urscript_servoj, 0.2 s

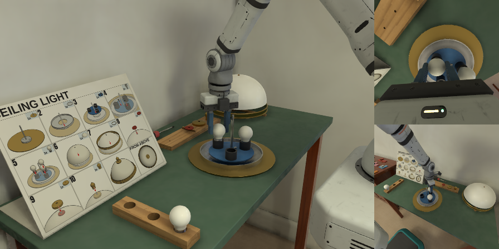R joints 10 40 106 0 34 -157, 576 -88 81, 0 0 -100, -54 -84 0, 42. Torso joints 516. Base. Camera -10 744 497, 61 -70 -37, -76 -65 -1
servoj([0.1687, 0.6909, 1.8576, 0.0038, 0.5884, -2.7449])
rq_move(157)
set_torso([0.516])
set_base([0.000, 0.000, 0.0000])

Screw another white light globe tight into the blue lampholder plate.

servoj([0.1682, 0.6912, 1.8566, 0.0019, 0.5889, -2.4376])
rq_move(165)
set_base([0.000, 0.000, 0.0001])
